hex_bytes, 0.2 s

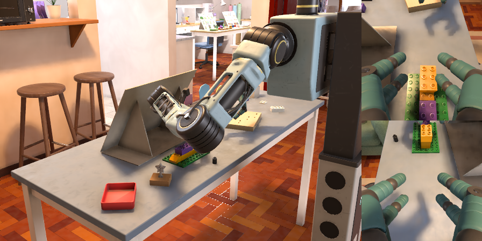R 187 444 1373, -49 63 -60, -77 0 63, 44, tips 19 -30 131, 19 30 131, -19 30 132, -19 -29 131. L 43 447 1239, 49 61 61, 78 0 -62, 44, tips 19 30 131, 19 -30 131, -19 -30 131, -19 30 131. Base. Camera 1353, 0 33 94, 100 1 0

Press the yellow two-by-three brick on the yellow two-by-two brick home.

8008008008008008009B68008008008008008008008008008008008007CD7858028008008009C0800800800800800800800800800800800800800800800
